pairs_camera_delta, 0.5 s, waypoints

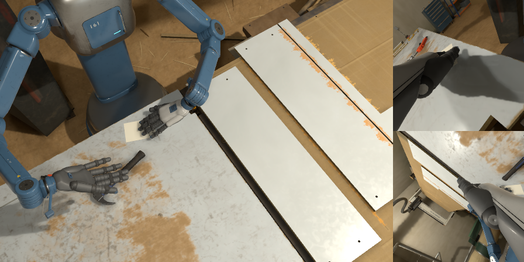R -309 111 1438, 77 -61 -20, 43 28 86, 40, tips 79 147 105, 37 200 143, 6 218 145, -25 206 138, -56 171 126. L -130 -39 2049, -3 47 88, 97 -20 14, 42, tips 78 -147 105, 38 -205 137, 8 -217 145, -25 -205 139, -56 -171 126. Camera 1768, -5 -46 -89

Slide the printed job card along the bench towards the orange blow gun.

R: position x=+0 y=+1 z=+0 grip=+1 thumb thumb_x=-1 thumb_y=+0 thumb_z=+1 index index_x=+0 index_y=+4 index_z=-6 ring ring_x=+0 ring_y=-1 ring_z=+0 little little_x=-1 little_y=+3 little_z=-5 | L: position x=-98 y=+28 z=-8 rotation rx=+1.0 ry=+4.1 rz=+3.8 grip=-3 thumb thumb_x=+0 thumb_y=+0 thumb_z=+0 index index_x=+0 index_y=-2 index_z=-4 middle middle_x=-1 middle_y=+5 middle_z=+6 ring ring_x=+0 ring_y=+0 ring_z=+0 little little_x=-1 little_y=-3 little_z=-5
